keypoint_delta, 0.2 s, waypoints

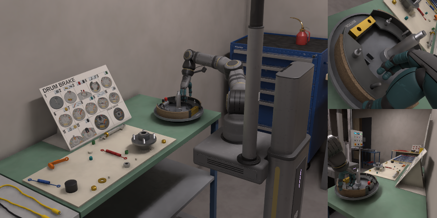R 99 757 1972, 11 99 10, -55 14 -82, 48, tips 13 9 105, 20 69 105, 6 69 105. Base. Camera 1689, -1 38 92, 100 3 0

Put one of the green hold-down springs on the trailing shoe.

R481433484493504480507498513t500510500i500492500m500492500 B500500500
